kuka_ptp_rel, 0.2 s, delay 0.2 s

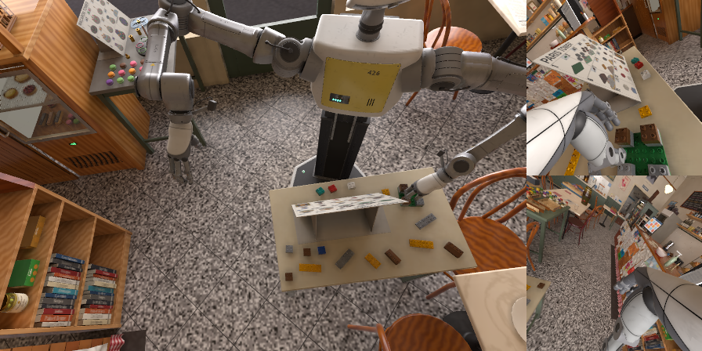R joints 62 112 -55 112 -82 56 -157, 503 -439 557, 0 0 -100, 100 0 0, 104, tips 9 -10 133, 25 112 135, 6 113 135, -11 113 131. L joints -22 80 -51 115 -44 0 74, 222 349 90, 0 -1 -100, -61 79 0, 40, tips 14 -22 134, 26 -78 135, 7 -78 135, -11 -43 71. Torso joints 871. Base. Camera 834 -45 1268, -42 -21 -88, -26 96 -11

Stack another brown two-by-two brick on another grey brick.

R: PTP_REL {A1 0.06, A2 0.05, A3 0.05, A4 -0.02, A5 0.09, A6 0.08, A7 -0.05}
L: PTP_REL {A1 -6.18, A2 -2.76, A3 5.28, A4 1.06, A5 -0.67, A6 -4.09, A7 3.09}
L: GRIP(39.5)
